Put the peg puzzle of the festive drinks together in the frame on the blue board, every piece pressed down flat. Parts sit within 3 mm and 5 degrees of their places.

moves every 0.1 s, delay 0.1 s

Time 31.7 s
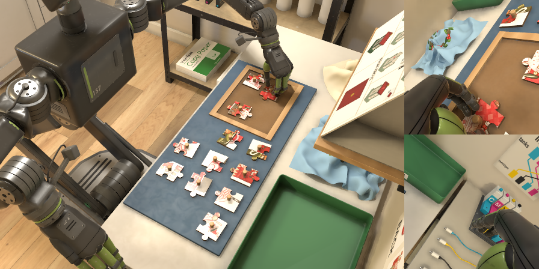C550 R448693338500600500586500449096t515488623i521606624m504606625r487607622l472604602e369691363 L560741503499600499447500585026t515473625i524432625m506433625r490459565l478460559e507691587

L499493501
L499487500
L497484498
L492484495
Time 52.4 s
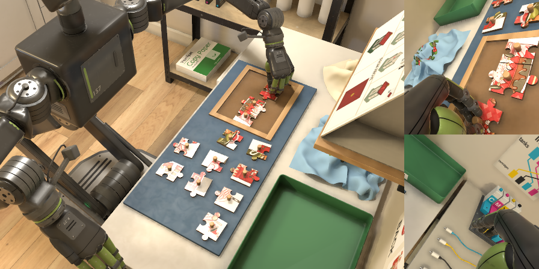C550 R448693338500600500586500449096t515488623i521606624m504606625r487607622l472604602e369691363 L561742503500600500467500594007t515465625i524444626m506443626r490460566l478460559e508692585

L500490500t500496499i499504499m500502499l501500498
L499488501i500502500r500500498
L499488501
L500489500t501497499i500502499l500500499
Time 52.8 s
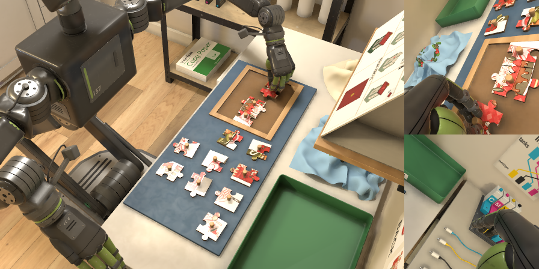C550 R448693338500600500586500449096t515488623i521606624m504606625r487607622l472604602e369691363 L561738502500600500467500594006t515465624i524445626m507444625r490460564l479460558e508691585

hold
hold
hold
L499499501
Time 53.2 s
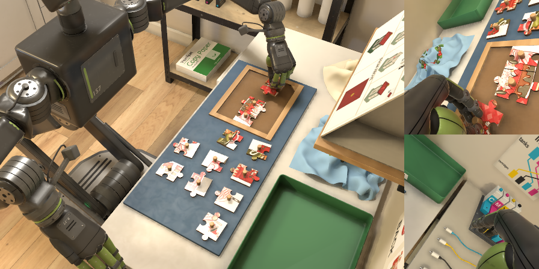C550 R448693338500600500586500449096t515488623i521606624m504606625r487607622l472604602e369691363 L561736502500600500467500594005t515465624i524445626m507444625r490460563l479460557e508691585

hold
L498496500500499500500
L495492499
L489489497499498500500
L483489495498496500500
